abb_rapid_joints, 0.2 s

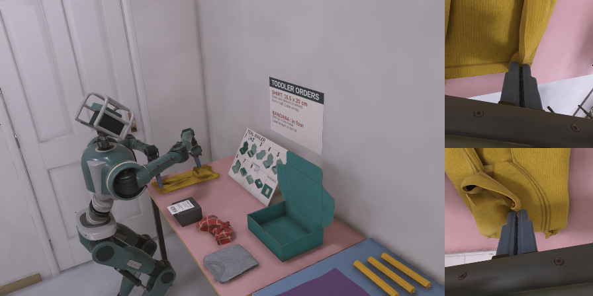R joints 94 -13 -98 47 -93 88 -116, 548 83 67, 16 -13 -98, 7 99 -12, 2. L joints 66 49 -78 137 80 -67 82, 284 48 36, -4 -51 -86, -4 -86 51, 2. Torso joints 294. Base. Camera -291 -1728 1055, 44 80 -41, 85 -51 -8
T_ROB_R: MoveAbsJ [94.1,-13.1,-98.1,47.3,-92.6,87.9,-116.2], vmax, fine, tool0;
T_ROB_R: g_MoveTo 1.6;
T_ROB_L: MoveAbsJ [65.8,48.7,-77.9,137.1,79.7,-67.0,81.8], vmax, fine, tool0;
T_ROB_L: g_MoveTo 2.4;
Set_torso [294.2];
Set_base [0.0,0.0,0.0];

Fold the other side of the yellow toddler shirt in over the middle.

T_ROB_R: MoveAbsJ [92.4,-15.7,-99.2,43.7,-93.5,86.9,-116.9], vmax, fine, tool0;
T_ROB_R: g_MoveTo 2.8;
T_ROB_L: MoveAbsJ [64.0,50.7,-77.7,137.0,79.7,-64.3,79.2], vmax, fine, tool0;
T_ROB_L: g_MoveTo 0.0;
Set_base [-0.1,0.1,0.0];
